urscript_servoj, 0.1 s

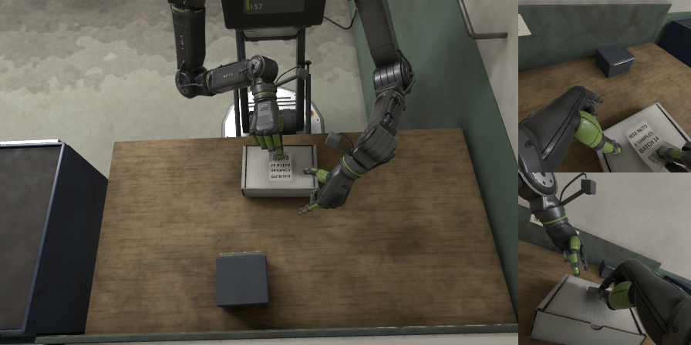R joints 23 10 -51 124 -30 -80 63, 481 1 945, 60 22 -77, 80 -18 57, 0, tips 16 43 123, 18 53 125, 6 45 63, -10 43 56, -22 42 51. L joints 53 19 -31 77 61 -79 34, 585 58 933, -28 -57 -77, -96 20 20, 62, tips 15 6 124, 15 -100 126, 7 -43 75, -10 -40 66, -22 -39 60. Torso joints 395. Base. Camera 888 -31 1774, -39 -3 -92, 2 100 -4
servoj([0.4088, 0.1689, -0.8939, 2.1601, -0.5267, -1.4003, 1.1075]) # right
rq_move(255) # right
set_thumb([0.016, 0.043, 0.123]) # right
set_index([0.018, 0.053, 0.125]) # right
set_middle([0.006, 0.045, 0.063]) # right
set_ring([-0.010, 0.043, 0.056]) # right
set_little([-0.022, 0.042, 0.051]) # right
servoj([0.9195, 0.3296, -0.5434, 1.3504, 1.0697, -1.3771, 0.5981]) # left
rq_move(90) # left
set_thumb([0.015, 0.006, 0.124]) # left
set_index([0.015, -0.100, 0.126]) # left
set_middle([0.007, -0.043, 0.075]) # left
set_ring([-0.010, -0.040, 0.066]) # left
set_little([-0.022, -0.039, 0.060]) # left
set_torso([0.395])
set_base([0.000, 0.000, 0.0000])

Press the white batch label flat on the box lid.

servoj([0.4388, 0.1699, -0.8930, 2.1544, -0.4539, -1.4612, 1.1064]) # right
set_thumb([0.019, 0.053, 0.119]) # right
set_index([0.019, 0.040, 0.120]) # right
set_ring([-0.010, 0.042, 0.056]) # right
set_little([-0.021, 0.042, 0.051]) # right
servoj([0.8985, 0.3010, -0.5680, 1.3897, 1.0324, -1.3639, 0.6509]) # left
set_middle([0.007, -0.043, 0.074]) # left
set_little([-0.021, -0.039, 0.060]) # left
